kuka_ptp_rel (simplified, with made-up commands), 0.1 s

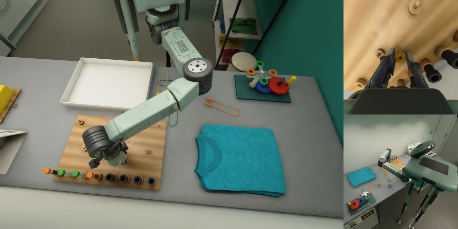R joints -7 102 95 86 78 87 -5, 689 -332 46, 0 1 -100, 96 29 0, 27. Torso joints 620. Base. Camera 875 -183 720, -42 14 -90, 33 95 0

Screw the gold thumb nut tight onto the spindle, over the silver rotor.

PTP_REL {A1 -0.46, A2 1.13, A3 -1.11, A4 -0.09, A5 -1.07, A6 1.19, A7 0.33}
GRIP(0.3)
